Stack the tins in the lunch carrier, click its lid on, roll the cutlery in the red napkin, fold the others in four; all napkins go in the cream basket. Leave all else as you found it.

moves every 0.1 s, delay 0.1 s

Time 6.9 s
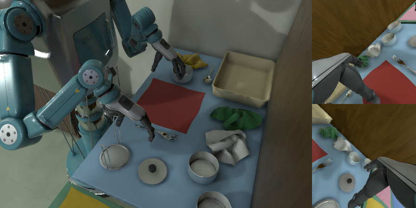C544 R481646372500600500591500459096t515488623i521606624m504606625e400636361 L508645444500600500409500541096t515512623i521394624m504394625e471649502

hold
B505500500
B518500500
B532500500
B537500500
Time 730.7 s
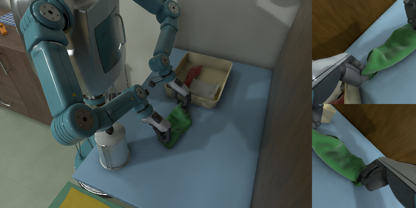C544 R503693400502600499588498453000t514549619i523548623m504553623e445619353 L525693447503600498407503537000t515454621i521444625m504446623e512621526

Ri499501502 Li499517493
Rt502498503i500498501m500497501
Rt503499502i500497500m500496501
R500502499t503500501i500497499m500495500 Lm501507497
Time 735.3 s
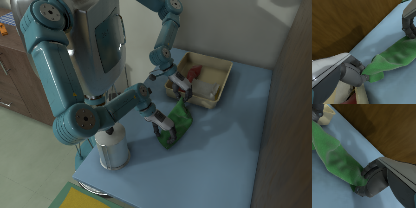C544 R505691401501600499588499453036t515521625i521572625m504572626e446619354 L526684447503600499407503538000t516455622i521444625m505447624e514617527

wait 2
R500502500
R500503500
R500504500
R500504499
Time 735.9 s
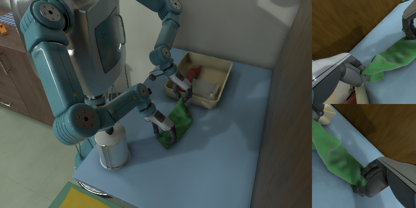C544 R505692401501600499588499453036t515521625i521572625m504572626e446620354 L526684447503600499407503538000t516455622i521444625m505447624e514617527

R500503499
R499504499t500502500i500498501m500498500
Rt501507499i500497500m501497499
Rt501515497i500492498m501495498
Rt502519495i499489497m500493498
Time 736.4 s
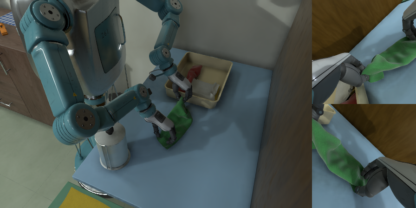C544 R506692401501600499588498453031t515524624i521570625m504570625e446620354 L526684447503600499407503538000t516455622i521444625m505447624e514617527

R499503500t501516496i499490498
Rt501510497i500493498m500495499
R500502500t500503500i500497500m500497500
R500503500t499498502i500500501m500499501
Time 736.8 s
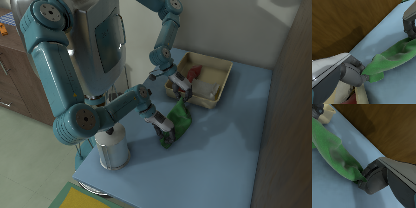C544 R505693401501600499588498453008t516540620i521561623m504564623e446620354 L526684447503600499407503538000t516455622i521444625m505447624e514617527

Rt499495502i500502501
Ri500502501
Rt500496501m500500501
Rt500496501i500503501m500501501
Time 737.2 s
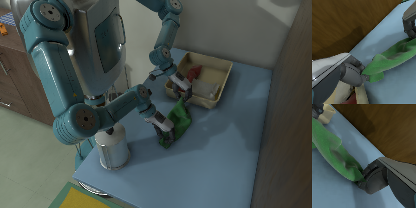C544 R506693401502600499588498453011t516535622i521560623m504562624e446620354 L526684447503600499407503538000t516455622i521444625m505447624e514617527

Rt499493502i501504502m500502501
Rt499493502i501505502m500502501
Rt499496502i501503502m500500501
Rt500501500i500501500
Rt501512497i499494498m500496499
R499504500t502522492i499487495m500493497
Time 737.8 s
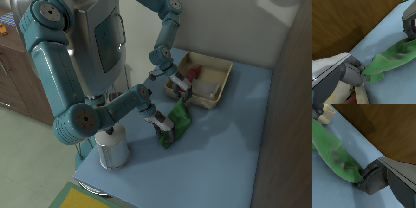C544 R506693401502600499588498453014t515533623i521562624m504563625e446620354 L525684447503600499407503538000t516455622i521444625m505447624e514617527

R499503500500500500500t503524490i499485495m500492497
hold
Rm501494498
R499503499t502517492i500488496m501494498
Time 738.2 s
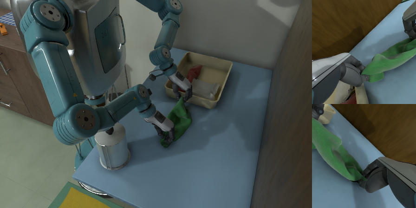C544 R506693401502600499588498453001t516542621i520557623m504559623e446620354 L526684447503600499407503538000t516455622i521444625m505447624e514617527

R499503499499500500500t502518492m501493498
Ri500487495
R499504500500500500500t502519492m500492498
Ri499487495m500492497
hold
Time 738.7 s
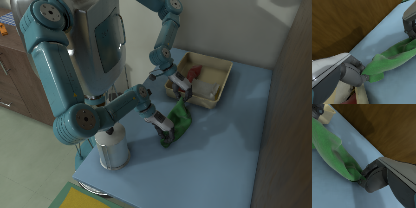C544 R506693401503600498588497453001t517542622i522557624m504558624e446621354 L526684447503600499407503538000t516455622i521444625m505447624e514617527

Rt502520491i499486495
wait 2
Ri498486494m500492497
R498503500t501521491
R498501500 L500498499
R499497499i499485494 L501496499
R500492498t502521490m501491496 L501494499
R501487498 L501492499
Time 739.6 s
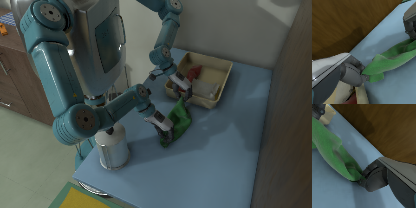C544 R505692401502600499588497453000t516542622i520557624m504558625e445620354 L526683446503600499407503538000t516455622i521444625m505447624e514617527

R500483499t502522490 L501491498
R500482499 L501490498
R500482499i499484493 L501489498
R501482499m501491496 L502489498
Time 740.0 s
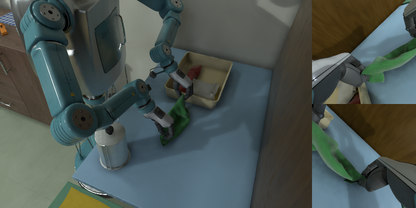C544 R505686400502600499588497453000t516542622i520557625m504558625e445618352 L526680446503600499407503538000t516455622i521444625m505447624e515615527

R502482498i500483493 L502489498
R503480497e503489494 L503487496499501499500
R504478495500500499500m500491496e503487493 L505484495
R507476493 L507481494499500499500
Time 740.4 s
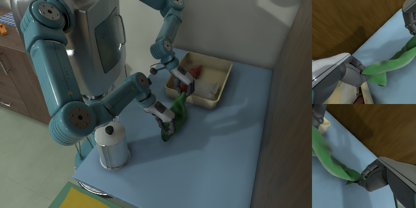C544 R506677399503600499588497453000t517542623i521557625m505558625e446614350 L527674445503600498408504538000t516455622i521444625m505447624e516613526

R510474492500499498500m500490496 L509477492498501499500e506486497
R510473491500499498500 L510475491498501499500e507485497
R510473490500499498500 L511475491498501499500e506486496
R511472490501499498500t502523489 L511475490498501499500
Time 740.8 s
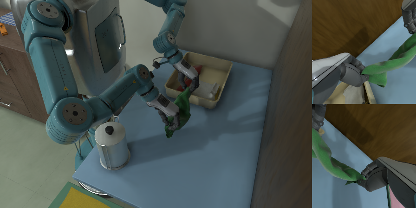C544 R510666396505600499588495454000t517542623i522557625m505557625e446608347 L531665441505600496408506539000t516455622i521444625m505447624e519608525

R512472490501499497500 L512474490498501499500
R511473490500499497500 L511475491498501499500
R511472491500499497500 L512475491498501498500
R512472490500499497500 L513474491498501498500
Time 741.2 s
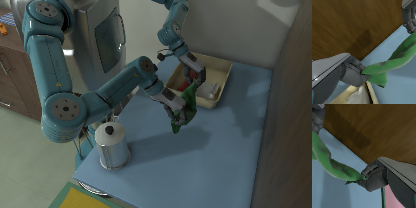C544 R515655392509600500589492455000t517542623i522557625m505557625e445602344 L536654437506600493409509540000t516455622i522444625m505447624e521603524

R513473490500499498500 L514473490498501498500e505484495
R515473489499499498500 L514473489498502498500e505483494
R516472489499499497500 L515473489498502497500e504484494
R516473489499499497500 L516473489498502497500
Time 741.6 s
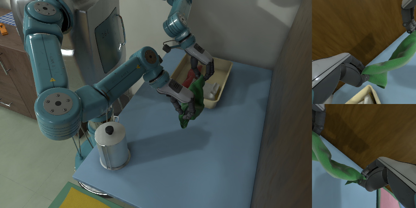C544 R520643387513599499589488456000t517542623i522557625m505557625e445597342 L542643433509599490410512542000t516455622i522444625m505447624e523597522

R516473489498500497500 L516473489499501497500
R516473489498500497500e505486499 L516473489499502497500
R517473488499499497500 L516473489498502497500
R516474489499499497500 L516474489498502498500
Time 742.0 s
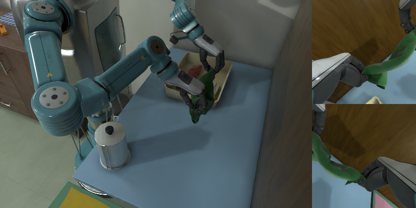C544 R529629382517598497589483457000t517542623i522557625m505557625e446590341 L550629427513598487412518544000t516455622i522444625m505447624e524589518

R515475490499499497500 L516476489499501498500
R515478490 L515478490499501497500
R515481490499500498500 L514480491499500497500
R513483492499500498500 L513483492498500498500
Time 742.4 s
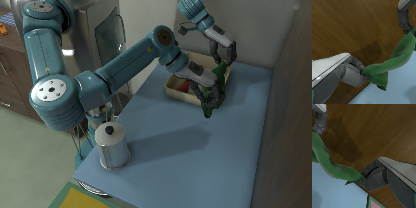C544 R534620378520598496589480459000t517542623i522557625m505557625e448588341 L555620423516598486413521545000t516455622i522444625m505447624e524586515

R511486493499500498500 L512486493498500498500
R509489495499500498500 L509490495
R506493497 L506493496e500491496
R503496498 L503496498e500494498
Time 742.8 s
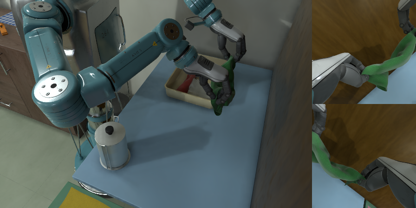C544 R539614375523597495588477459000t517542623i522557625m505557625e450586342 L561614420518597484414524545000t516455622i521444625m505447624e524583512

hold
hold
hold
hold
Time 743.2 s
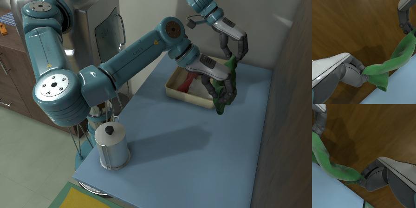C544 R540613374523597495588477459000t517542623i522557625m505557625e450585342 L561613420519597484414524545000t516455622i521444625m505447624e523581511

L500500500
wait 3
R499500498 L501500502
R498500496 L502500504
R498500495 L502500505
R498500495 L502500504
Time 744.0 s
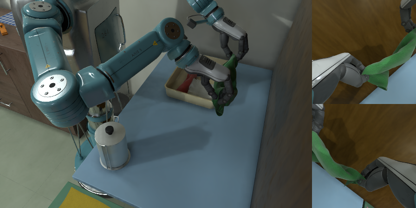C544 R540613373523597495588477459000t517542623i522557625m505557625e449585342 L562613421519597484414524545000t516455622i521444625m505447624e524581512

R498500495 L502500504
R498500495 L502500505
R498500495 L502500505
R498500496 L502500505
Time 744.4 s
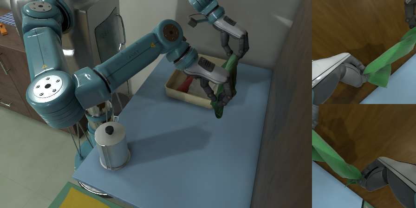C544 R539613371523597495588477459000t517542623i522557625m505557625e447585341 L563613423519597484414524545000t516455622i522444625m505447624e524582514

hold
R499500499
hold
hold
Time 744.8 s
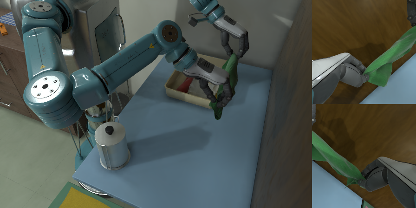C544 R538613370523597495588477459000t517542623i522557625m505557625e446585340 L563613424519597484414524545000t516455622i522444625m505447624e524582515

hold
hold
hold
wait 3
R501476500 L500476500
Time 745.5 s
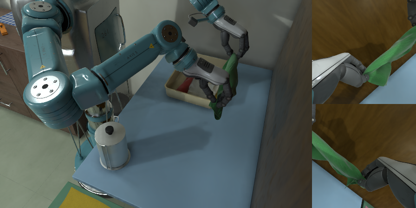C544 R538613370523597495588477459000t517542623i522557625m505557625e446585340 L563613424519597484414524545000t516455622i522444625m505447624e524582515

R503464500 L502464498
R514518495e506505503 L513517493e498507492
R519572492e502525504 L519572491e496535491
R495521502e493506498 L495522501e501511505
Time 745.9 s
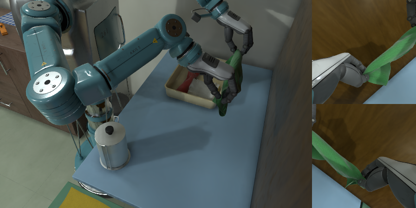C544 R543619369523597495588477459000t517542623i522557625m505557625e449587342 L567619422518597484414524545000t516455622i522444625m505447624e523584512

R465436516e488474493 L464436515e505468518
R479462510 L479461510e502482509
R522556491 L522555491e496528488
R527556487 L527556487
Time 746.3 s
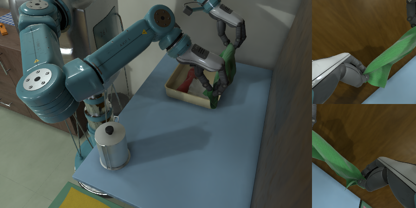C544 R536609372524597494588475459000t517542623i522557625m505557625e446582340 L560609424519597483414525544000t516455622i521444625m505447624e524578516

R487467505 L488466505
R463425516 L464425517e504463515
R485483507 L485483509e501491504
R516537492 L516537493
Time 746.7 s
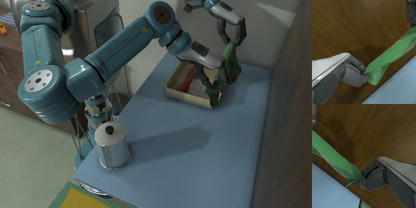C544 R533601373525597494588475459000t517542623i522557625m505557625e446582340 L557602426520597483414526545000t516455622i521444625m505447624e525577516

R521538490 L521537490
L506511497
hold
hold
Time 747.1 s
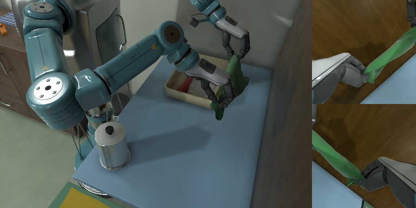C544 R539613371523597495588477459000t517542623i522557625m505557625e447586340 L563613423519597484414524545000t516455622i521444625m505447624e524582515

hold
hold
hold
hold
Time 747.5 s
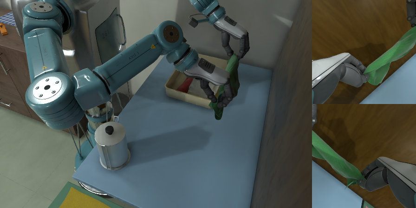C544 R539613370523597495588477459000t517542623i522557625m505557625e447586340 L563613423519597484414524545000t516455622i521444625m505447624e524582515

R499499500 L499499501
hold
hold
hold
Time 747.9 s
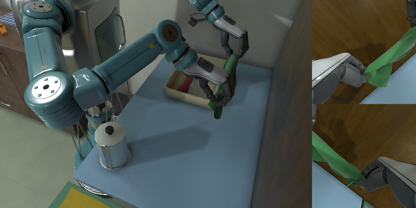C544 R538613371523597495588477459000t517542623i522557625m505557625e447585340 L563613423519597484414524545000t516455622i521444625m505447624e524582515

R500500500
R500500500
hold
hold
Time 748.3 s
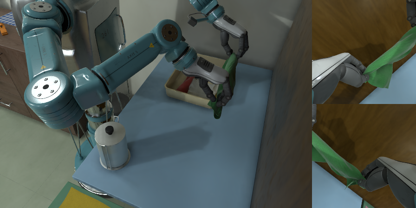C544 R538613371523597495588477459000t517542623i522557625m505557625e447585340 L563613423519597484414524545000t516455622i521444625m505447624e524582515

hold
hold
hold
hold
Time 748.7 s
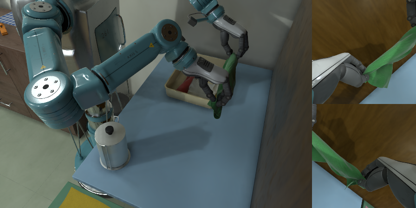C544 R538613371523597495588477459000t517542623i522557625m505557625e447585340 L563613423519597484414524545000t516455622i521444625m505447624e524582515

hold
hold
hold
hold
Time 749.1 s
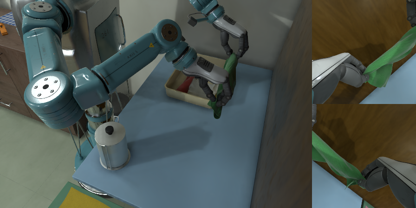C544 R538613371523597495588477459000t517542623i522557625m505557625e447585340 L563613423519597484414524545000t516455622i521444625m505447624e524582515

hold
hold
hold
R500498502500500499500 L500500502
R501496505501500499500 L500500505498501501500
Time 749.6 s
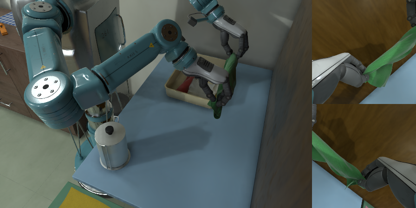C544 R538613371523597495588477459000t517542623i522557625m505557625e447585340 L563613423519597484414524545000t516455622i521444625m505447624e524582515

R502492510502499498500 L501502509496502503500
R502489514502499497500e505495502 L502503512495502504500
R503486517503499496500 L503502515493502505500
R503484519504499496500 L502503517492502505500
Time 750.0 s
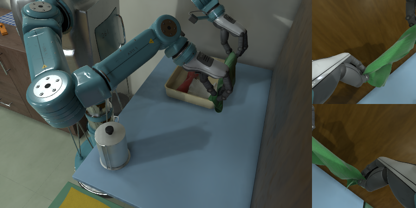C544 R539610375526596497588475459000t517542623i522557625m505557625e448585341 L563614427515597479414523545000t516455622i521444625m505447624e525583520

R503484520504498496500 L503504518492502506500
R504484521504498496500 L503504518492503506500
R503484520504499495500 L502504517492503506500
R503484520505499495500 L501507515492503507500
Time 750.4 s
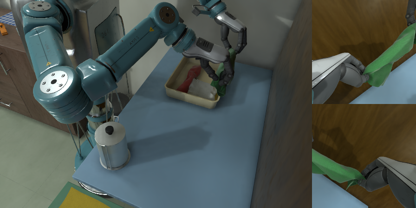C544 R541603383532595503587472460000t517542623i522557625m505557625e452583343 L564615434506594467414521546000t516455622i521444625m505447624e524588532

R502485520505499495500 L499509513491503507500
R501487520505498495500 L498512511491502507500
R501488520506498495500 L497514508491502508500
R501489520507498494500 L496516506491502508500
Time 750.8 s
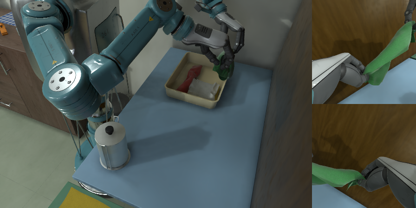C544 R542596393540591512585468459000t517542623i522557625m505557625e456583345 L563619439494589454413518546000t516455622i521444625m505447624e521595542

R500490518506499495500e505499502 L496515506491502507500e494511514
R500492515505499496500e504498502 L496513505492502506500
R500494511503499497500 L497509504494501505500
R500496507502499498500 L498506502497501503500
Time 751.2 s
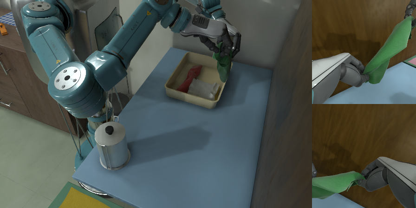C544 R542592400545587519584466458000t517542623i522557625m505557625e458583346 L561624441485582445413515547000t516455622i522444625m505447624e520598546

hold
hold
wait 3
R501501499 L501501499
R502502499
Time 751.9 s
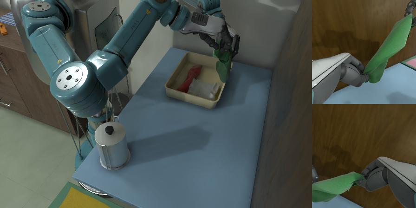C544 R542591402546586521584465458000t517542623i522557625m505557625e458583346 L560626441482580443413514547000t516455622i522444625m505447624e519599547

R501501499 L501501499
hold
hold
hold
Lt502486494i499512495m500503498
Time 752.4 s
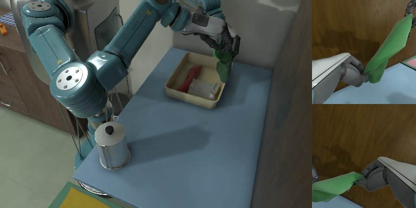C544 R543591402546586521584465458000t517542623i522557625m505557625e458584346 L561626441482580443413514547000t516455622i522444625m505447624e519599547

Lt501503500i499499499m499493500
Lt500520502i499487500m499484501
Lt500525503i499484500m499483501
Lt499523502i500485501m500486501
Lt499511501i500493500m500494500
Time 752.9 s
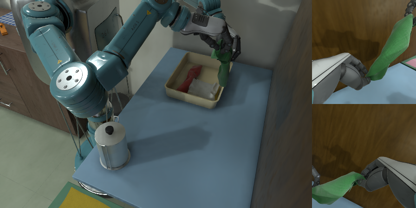C544 R543591402546586521584465458000t517542623i522557625m505557625e458584346 L561626441482580443413514547020t516469623i521434625m504433625e519599547

Lt500503500i500498500
hold
hold
hold
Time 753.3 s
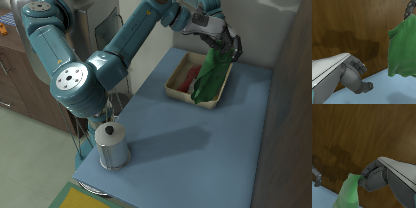C544 R543591402546586521584465458000t517542623i522557625m505557625e458584346 L561626441482580443413514547037t515479624i521427625m504427625e519599547

hold
hold
hold
hold
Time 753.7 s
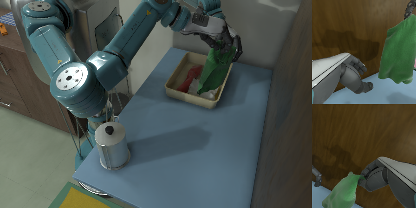C544 R543591402546586521584465458000t517542623i522557625m505557625e458584346 L561626441482580443413514547037t515479624i521427625m504427625e519599547

L499501502499500501500
L498502504498501502500t500501500i500499500m500499500
L496504508496502504500
L495506511495502506500m500498500
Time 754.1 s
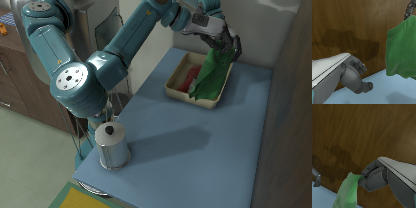C544 R543591402546586521584465458000t517542623i522557625m505557625e458584346 L560626442481579442413514547037t515479624i521427625m504427625e518600548

L494507513493503507500t500501500
L493508514492504508500t500502500i500499500
L493508514493503508500m500499500
L494507512494503507500
